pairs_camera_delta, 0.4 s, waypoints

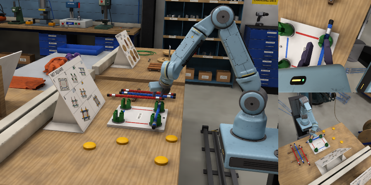R 113 7 1611, -18 58 79, 96 -8 28, 32. Camera 616, 4 -95 -31

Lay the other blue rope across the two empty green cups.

position x=+1 y=-24 z=+66 rotation rx=-0.6 ry=-23.5 rz=-8.3
